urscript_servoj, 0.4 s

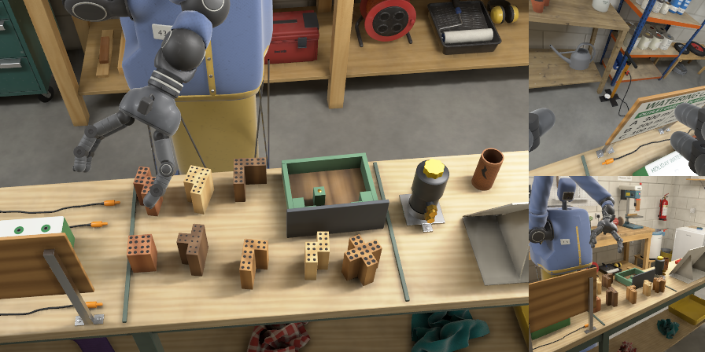R joints 158 -4 -132 120 -70 8 -64, 725 -67 410, 68 -48 -55, -39 -88 28, 115, tips 0 -72 177, 15 66 178, -15 66 178. Torso joints 614. Base. Camera 1404 217 1258, -62 -2 -78, 1 100 -3
servoj([2.7657, -0.0620, -2.3114, 2.0998, -1.2264, 0.1336, -1.1201])
rq_move(62)
set_thumb([0.000, -0.072, 0.177])
set_index([0.015, 0.066, 0.178])
set_middle([-0.015, 0.066, 0.178])
set_torso([0.614])
set_base([0.000, 0.000, 0.0000])

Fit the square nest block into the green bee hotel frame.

servoj([2.6627, 0.1032, -2.3435, 2.2537, -1.0487, -0.0929, -1.2065])
rq_move(109)
set_thumb([0.000, -0.059, 0.177])
set_index([0.015, 0.050, 0.178])
set_middle([-0.015, 0.050, 0.178])
set_base([0.000, 0.000, -0.0001])
